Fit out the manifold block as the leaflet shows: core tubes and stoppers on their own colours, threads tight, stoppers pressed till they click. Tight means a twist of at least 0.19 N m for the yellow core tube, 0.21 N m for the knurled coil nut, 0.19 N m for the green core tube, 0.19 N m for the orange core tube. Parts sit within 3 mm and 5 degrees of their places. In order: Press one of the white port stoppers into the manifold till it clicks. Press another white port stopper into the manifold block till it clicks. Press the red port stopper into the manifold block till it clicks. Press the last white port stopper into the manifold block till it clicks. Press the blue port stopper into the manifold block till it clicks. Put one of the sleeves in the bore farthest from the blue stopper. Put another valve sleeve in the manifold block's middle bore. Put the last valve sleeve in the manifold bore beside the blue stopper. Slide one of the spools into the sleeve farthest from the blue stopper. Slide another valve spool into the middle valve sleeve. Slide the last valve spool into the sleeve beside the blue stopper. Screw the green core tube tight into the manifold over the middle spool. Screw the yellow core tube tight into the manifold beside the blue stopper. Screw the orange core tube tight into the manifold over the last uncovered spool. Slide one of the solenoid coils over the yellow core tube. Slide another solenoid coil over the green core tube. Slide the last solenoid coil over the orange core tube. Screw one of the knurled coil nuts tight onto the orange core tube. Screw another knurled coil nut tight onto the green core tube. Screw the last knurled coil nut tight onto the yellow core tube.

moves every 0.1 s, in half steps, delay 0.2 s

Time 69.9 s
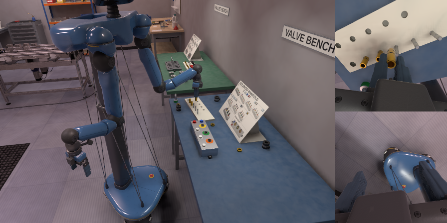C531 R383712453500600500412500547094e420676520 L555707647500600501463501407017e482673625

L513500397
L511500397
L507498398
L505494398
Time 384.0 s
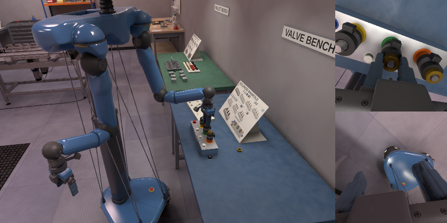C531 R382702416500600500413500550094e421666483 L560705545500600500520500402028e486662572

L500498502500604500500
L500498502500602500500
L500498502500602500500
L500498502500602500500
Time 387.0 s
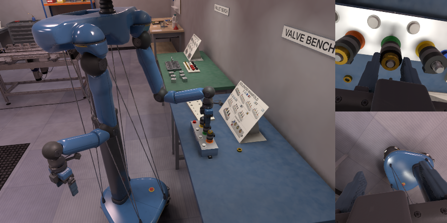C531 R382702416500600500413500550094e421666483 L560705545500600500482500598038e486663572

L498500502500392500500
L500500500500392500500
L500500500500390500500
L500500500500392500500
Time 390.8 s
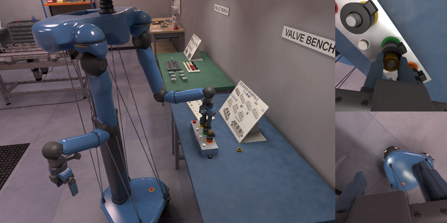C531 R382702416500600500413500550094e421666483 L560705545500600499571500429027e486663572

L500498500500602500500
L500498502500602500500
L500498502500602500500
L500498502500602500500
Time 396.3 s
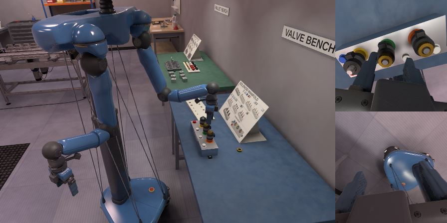C531 R382702416500600500413500550094e421666482 L564697541499600500463500407048e493660568

B527500501
B531500501
B534500502
B535500502
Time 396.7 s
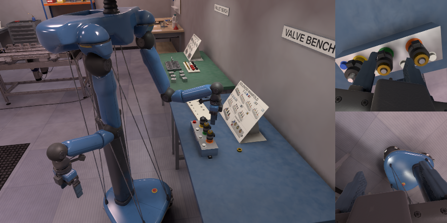C531 R390702413500600500413500550094e429666479 L571696538500600500463500407048e500660565

B535500502
B533500501
B529500501
B524500501
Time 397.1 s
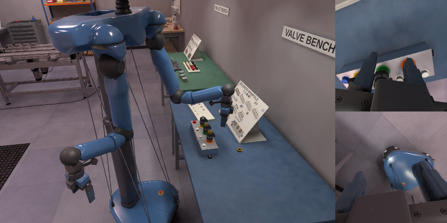C531 R406702406500600500413500549094e443666473 L586697532499600500463500407048e515660560

B519500501
B512500501
hold
hold
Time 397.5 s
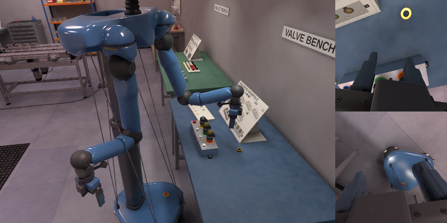C531 R417702402500600500413499549094e454666469 L597697528499600500464500407048e525660556

hold
hold
hold
hold
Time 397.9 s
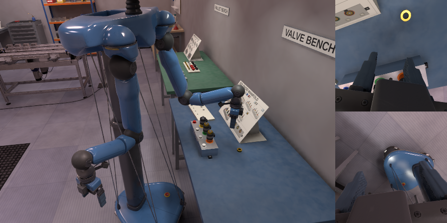C531 R417702402500600500413500549094e455666468 L597697528499600500464500407048e526660555

L506516497500490500500
L507530493500476500500
L510540487500458500500
L514546482500440500500
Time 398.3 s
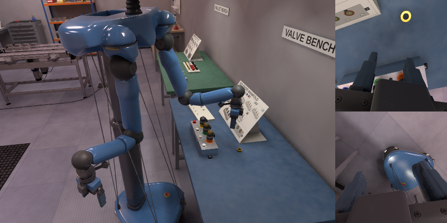C531 R418702402500600500413500549094e455666468 L598698528499600500467500406048e526660555

L521554479500426500500
L523558477500420500500
L525558475500418498500
L525558475500418498500
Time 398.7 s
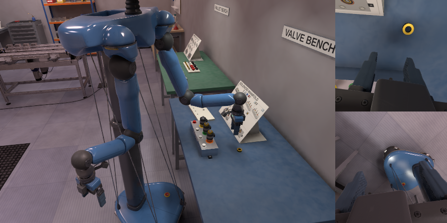C531 R417702402500600500413500549094e455666468 L601709524499600500509500400048e528659554

L521556477498424498500
L517550480498432498500
L514542486500450500500
L509532491500470500500
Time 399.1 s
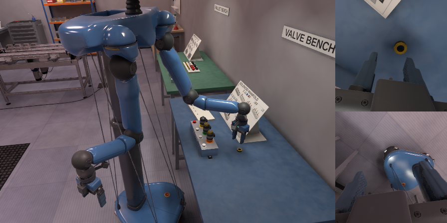C531 R418702402500600500413500549094e455666468 L606722519499600500565500424048e533656550

L505518495498486498500
L500504498498496498500
hold
L500498502500500500500
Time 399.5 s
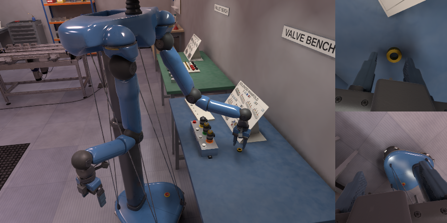C531 R417702402500600500413500549094e455666468 L608729517500600500583500444048e537654548

hold
L500500500
L502506496
L505510495
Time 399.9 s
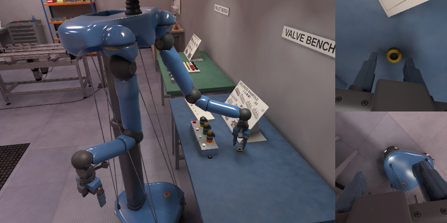C531 R417702402500600500413500549094e455666468 L608729517500600499583500444048e537654549

L507512495
L504514497
L502520498
L500524500
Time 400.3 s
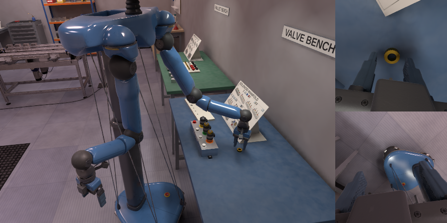C531 R417702402500600500413500549094e455666468 L609731516500600499583500444048e538653548

L500522500
L500514500
L500506500
hold
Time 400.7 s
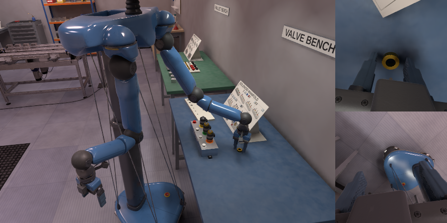C531 R417702402500600500413500549094e455666468 L610736516500600499583500444048e540651547

hold
L500498500500500500460
L500500500500500500460
L500500500500500500460
hold
L500498500500500500466
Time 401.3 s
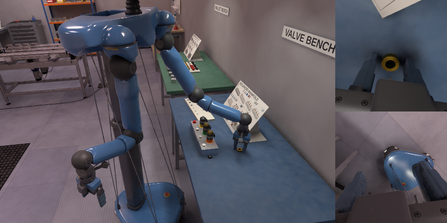C531 R417702402500600500413500549094e455666468 L610737516500600499583500444048e541651546

hold
L500496500
L500482500
L500466500
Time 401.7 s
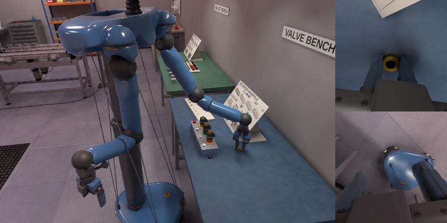C531 R417702402500600500413500549094e455666468 L610737515500600499583500444029e541651546

L498456502
L498454502
L500472500
L500492500
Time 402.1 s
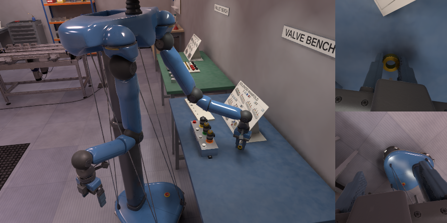C531 R417702402500600500413500549094e455666468 L610732515500600499583500444029e538653548

hold
hold
hold
hold
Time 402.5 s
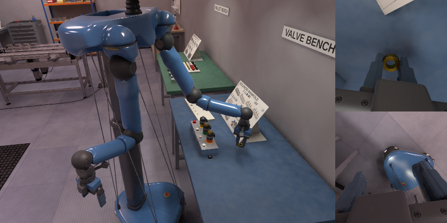C531 R417702402500600500413500549094e455666468 L610727516500600499583500444029e538653548

hold
L500500500
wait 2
L491486509500492500500
L479472520500480500500
L463462534500464500500
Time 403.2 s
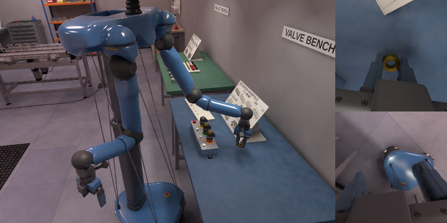C531 R417702402500600500413500549094e455666468 L610727516500600499583500444029e538653548

L450456546500450500500
L438452557500440500500
L433450564500434502500
L431450566502432502500
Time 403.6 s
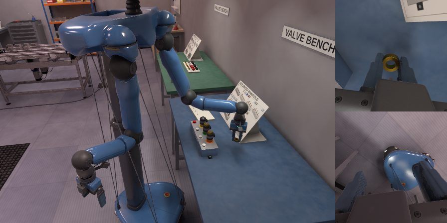C531 R418702402500600500413500549094e455666468 L602719522501600499595499467029e528659553

L431452566502432502500
L431458564500430502500
L431462564500430500500
L431470566502430500500
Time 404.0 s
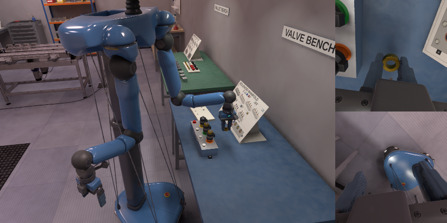C531 R417702402500600500413500549094e455666468 L587708537501600499598499518029e512664561

L431480566502430502500
L431490566500432502500
L433498564500432502500
L438500559502436500500
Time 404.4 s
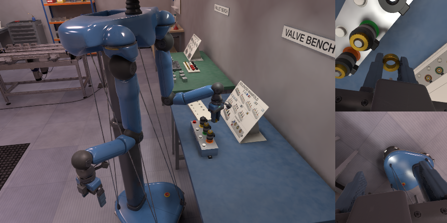C531 R417702402500600500413500549094e455666468 L572701551501600499576500565029e497666566

L445500553502444500500
L461502539502460500500
L475504523502474502500
L489502511
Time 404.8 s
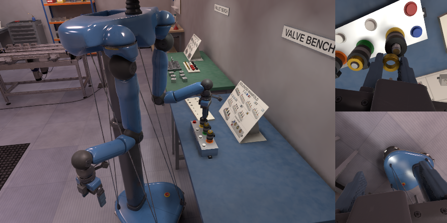C531 R417702402500600500413500549094e455666468 L559701564501600500537500593029e482665568

L498500504500496500500
hold
L500500500
hold
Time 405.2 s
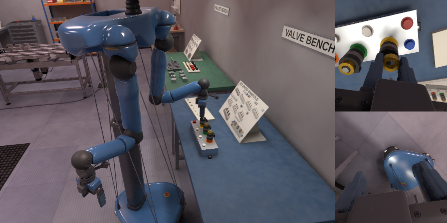C531 R417702402500600500413500549094e455666468 L555701567501600500526500597029e478665567

L502500498500498500500
L505500495500496500500
L507500493500494500500
L507500495500494500500
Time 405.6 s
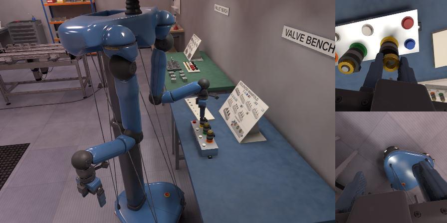C531 R417702402500600500413500549094e455666468 L556701567501600500524500597029e478665567

L504500497
hold
L500506500
L500512500
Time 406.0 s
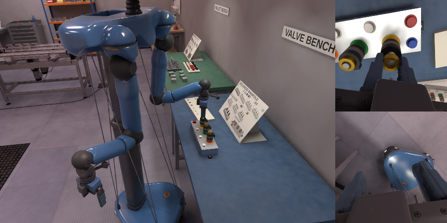C531 R417702402500600500413500549094e455666468 L557701566501600500521500598029e480665567

L500512500
L500510500
L500510500
L500508500500506500500
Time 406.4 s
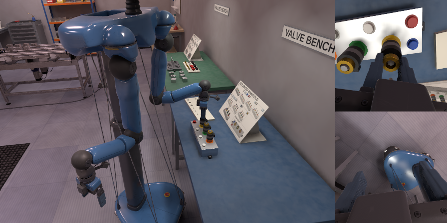C531 R417702402500600500413500549094e455666468 L557704566501600500521500598029e479665567

L500504500500544500500
L500504500500584500500
L500504500500600500500
L500504500500602500500
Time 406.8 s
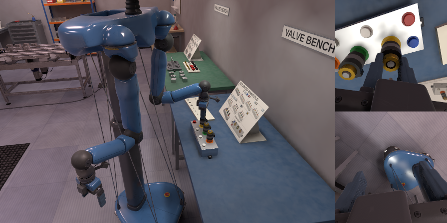C531 R417702402500600500413500549094e455666468 L557705566501600500543499590028e479665567

L500504500500604500500
L500504500500604500500
L500504500500602502500
L500504500500604502500
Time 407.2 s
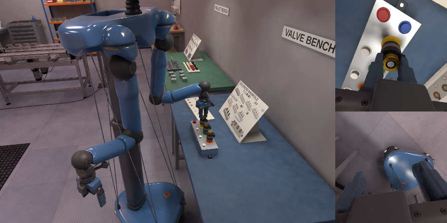C531 R417702402500600500413500549094e455666468 L557705566501600500594499534028e479665567

L498502500500604500500
L498502500500604500500
L498502500500604500500
L498502500500604500500
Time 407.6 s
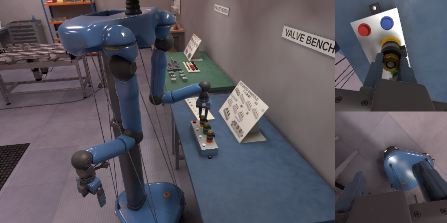C531 R417702402500600500413500549094e455666468 L557705566501600499591499458028e479665567

L498502500500604502500
L498502500500604502500
L498502500500602500500
L498502500500602500500
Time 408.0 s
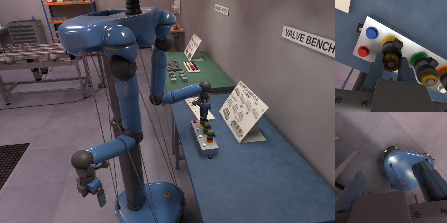C531 R417702402500600500413500549094e455666468 L557705566500600499534499406028e479665567

L498502500502604500500
L498502500502604500500
L498502500500604502500
L498502502500604502500
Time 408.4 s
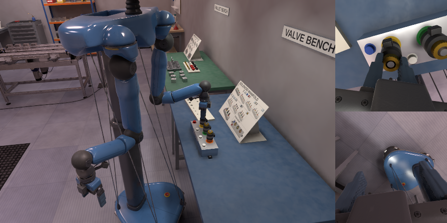C531 R417702402500600500413500549094e455666468 L557705566500600500458500409028e479665567

L498502502500604500500
L498502500500604500500
L498502500500604500500
L498502502500602500500
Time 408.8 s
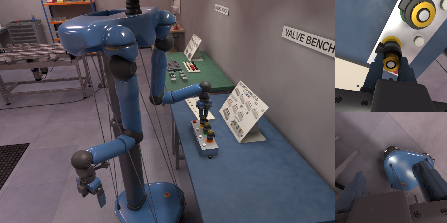C531 R417702402500600500413500549094e455666468 L557705566500600500406500465028e479665567

L500502502502602500500
L500502500502604500500
L498500500500604500500
L498500500500602500500
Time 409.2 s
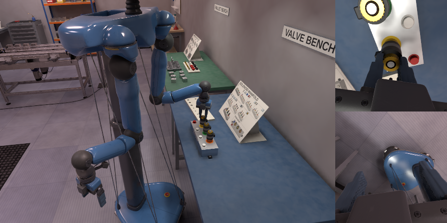C531 R417702402500600500413500549094e455666468 L557705566500600501409500542027e479665567

L498500500500602500500
L498500500500596500500
L498500500500560500500
hold
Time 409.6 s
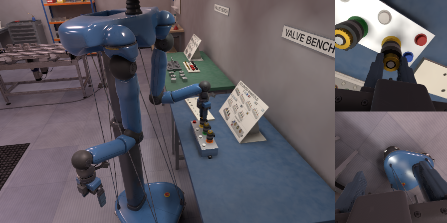C531 R418702402500600500413500549094e455666468 L557705566501600500465500594027e479665567

hold
hold
L498500500500500500515
L498500500500500500511
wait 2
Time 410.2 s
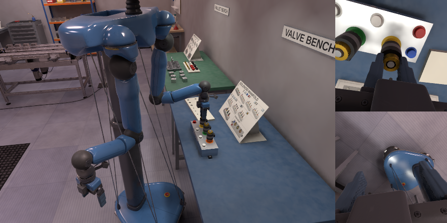C531 R417702402500600500413500549094e455666468 L557705566501600500482500598027e479665567

L500500500
hold
L502500500500474500500
L502500500500432500500
